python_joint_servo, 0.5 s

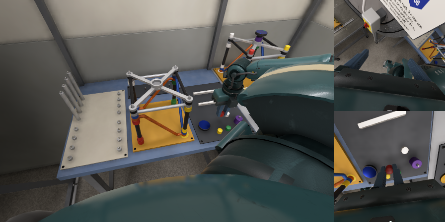R joints 89 106 -115 111 -100 66 38, 255 -515 62, 0 1 -100, -51 -86 -1, 19. L joints 76 129 8 125 151 -110 41, 108 322 525, 54 -2 -84, 9 -99 8, 110. Torso joints 485. Base. Head -42 48. Camera 88 -53 555, 50 -45 -74, -67 -74 0
right.servo_j([1.561, 1.850, -2.014, 1.945, -1.737, 1.147, 0.663])
right.gripper.move(0.019)
left.servo_j([1.326, 2.245, 0.134, 2.186, 2.630, -1.925, 0.716])
left.gripper.move(0.110)
torso.move(0.485)
base.move(0.000, 0.000, 0.000)
head.move(-0.733, 0.838)

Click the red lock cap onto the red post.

right.servo_j([1.699, 1.855, -1.678, 2.140, -1.594, 1.606, 0.822])
right.gripper.move(0.000)
left.servo_j([1.331, 2.242, 0.129, 2.190, 2.629, -1.925, 0.718])
torso.move(0.486)
head.move(-0.730, 0.838)
